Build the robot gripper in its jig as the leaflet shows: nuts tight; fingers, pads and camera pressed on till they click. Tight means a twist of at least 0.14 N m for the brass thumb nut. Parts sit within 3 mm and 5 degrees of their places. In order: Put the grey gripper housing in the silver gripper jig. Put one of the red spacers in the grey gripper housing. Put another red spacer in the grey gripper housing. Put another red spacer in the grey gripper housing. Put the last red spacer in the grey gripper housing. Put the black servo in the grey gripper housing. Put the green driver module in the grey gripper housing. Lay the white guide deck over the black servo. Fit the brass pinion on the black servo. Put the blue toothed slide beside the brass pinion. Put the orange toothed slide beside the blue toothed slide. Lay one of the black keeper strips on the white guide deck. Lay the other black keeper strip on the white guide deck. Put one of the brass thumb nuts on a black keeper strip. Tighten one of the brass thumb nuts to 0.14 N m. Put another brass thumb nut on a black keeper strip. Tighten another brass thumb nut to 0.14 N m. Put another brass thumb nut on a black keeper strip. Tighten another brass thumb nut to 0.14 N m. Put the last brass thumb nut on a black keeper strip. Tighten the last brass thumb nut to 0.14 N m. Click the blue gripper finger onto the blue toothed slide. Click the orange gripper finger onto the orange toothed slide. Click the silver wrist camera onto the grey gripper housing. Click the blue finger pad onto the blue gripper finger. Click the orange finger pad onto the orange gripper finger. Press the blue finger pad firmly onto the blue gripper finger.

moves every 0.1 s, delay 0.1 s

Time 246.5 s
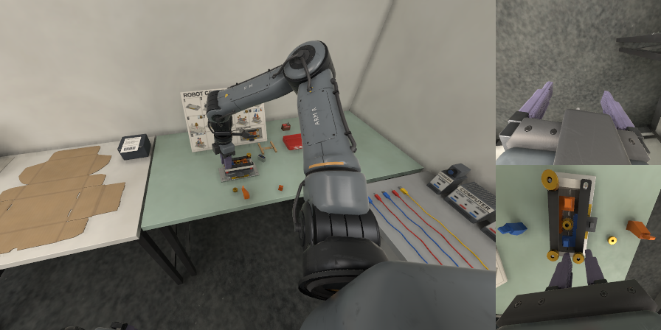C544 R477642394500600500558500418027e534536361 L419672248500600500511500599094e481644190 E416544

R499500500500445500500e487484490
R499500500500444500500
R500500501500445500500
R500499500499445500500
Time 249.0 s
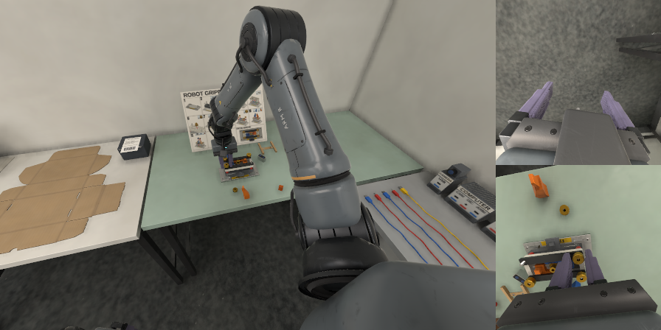C544 R476643394500600500404500473027e510519345 L419672248500600500511500599094e481644190 E416544

hold
hold
hold
hold
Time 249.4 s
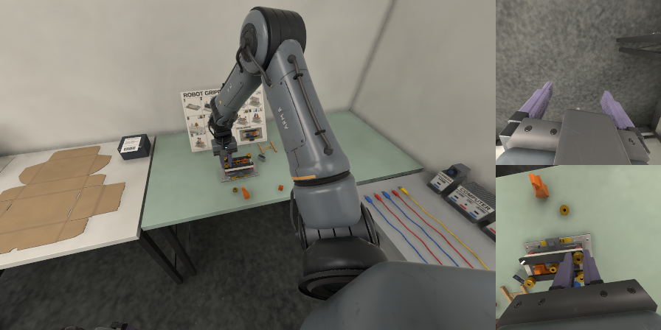C544 R476643394500600500404500473020e510520345 L419672248500600500511500599094e482644190 E416544

R500500500501513500500
R500500500501536500500
R500500500500551500500
R499500500500555500500
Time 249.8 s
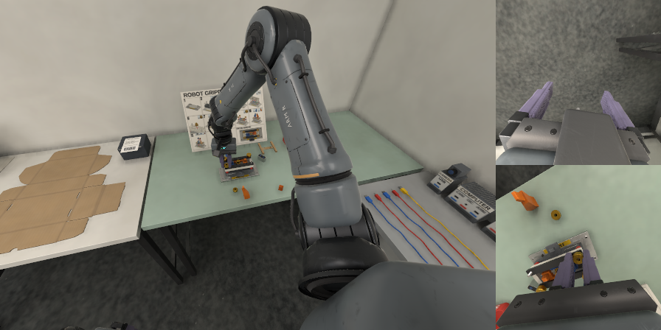C544 R476643394501600500400500509020e512520346 L419672248500600500511500599094e482644190 E416544

R499500500500555500500
R499500500500555501500
R499500500500556501500
R499500501500555500500
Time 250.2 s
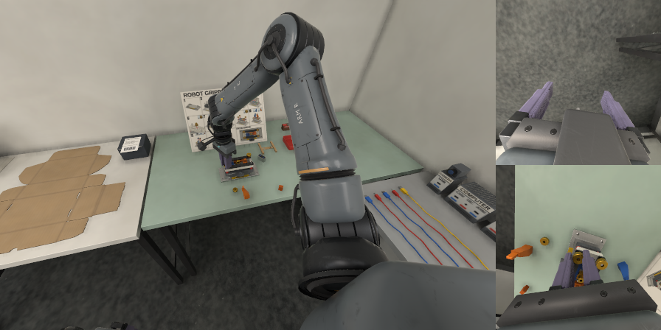C544 R476643394500600500442500581020e520523351 L419672248500600500511500599094e482644190 E416544

R499500501500555500500
R500500501501556501500
R500500501501556501500
R500500501500555500500
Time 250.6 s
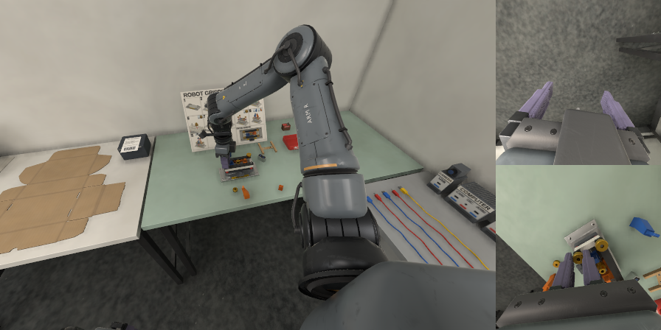C544 R476643394500600500524500597020e528529356 L419672248500600500511500599094e482644190 E416544

R500500501500555500500
R500500501500555500500
R500500501500556500500
R500500501500556500500
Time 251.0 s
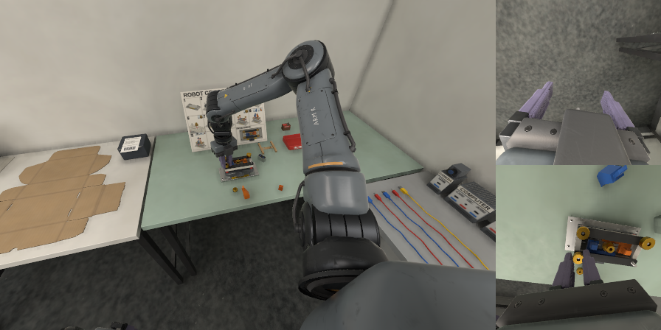C544 R476643394500600500589500545020e534536361 L419672248500600500511500599094e482644190 E416544

R500500501501555500500
R501500500501555500500
R501500500500555500500e507513505
R501500500500555500500
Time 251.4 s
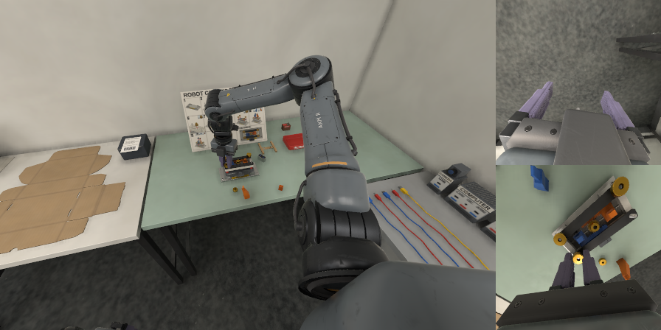C544 R477643394500600500593500462020e538544364 L419671248500600500511500599094e482644190 E416544

R500500500500556500500
R500500500500556500500e502506502
R500500500500556500500e500500500
R500500500500556500500e500498499
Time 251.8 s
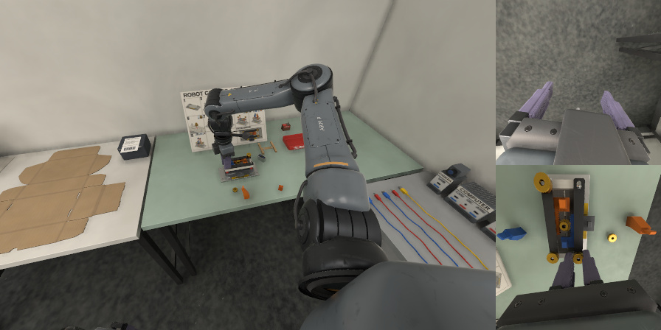C544 R477643394500600500531500405020e540549366 L419672248500600500511500599094e481644190 E416544

R500500500500555500500e501501500
R500500500500555500500e501500500
R500500500501556500500e500499500
R500501500501556500500e500500500
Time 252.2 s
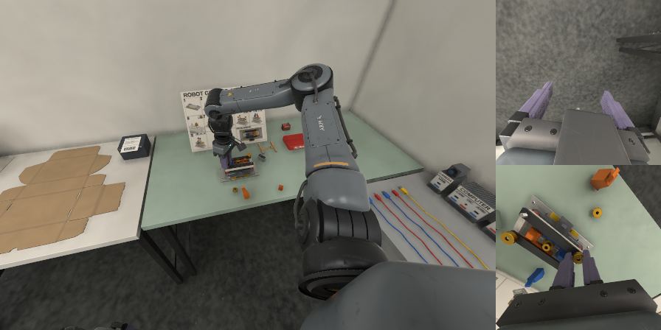C544 R477643394500600500448500414020e540548366 L419671248500600500511500599094e481644190 E416544

R500500500500555500500
R500500500500555500500
R500500500500543500500
R500500500500520500500
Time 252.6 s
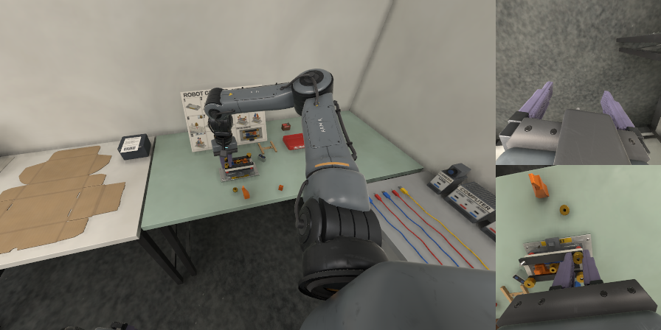C544 R477643394500600500402500480020e541551367 L419672248500600500511500599094e482644190 E416544

hold
hold
R500500500500500500510
R500500500500500500507
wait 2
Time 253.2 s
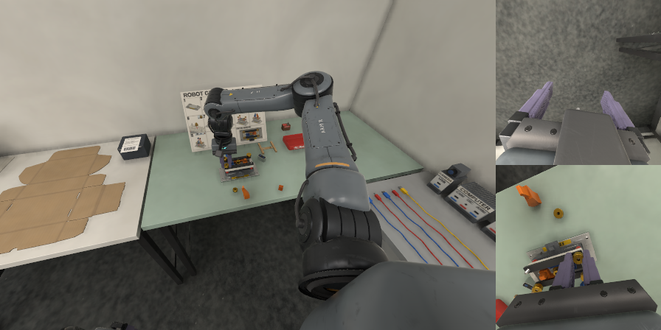C544 R477643394500600500400500490020e541553367 L419672248500600500511500599094e481644190 E416544

hold
hold
R500500500500496500500
R500499500500476500500
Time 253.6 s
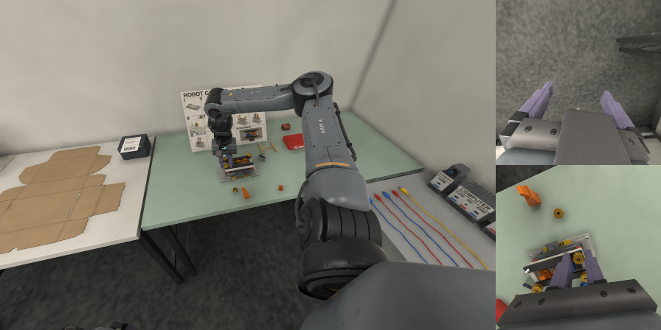C544 R477643394500600500401500489027e541553367 L419672248500600500511500599094e481644190 E416544

R500498500500455500500e496485496
R500498500500446500500
R500499500500445500500
R500500501500445500500
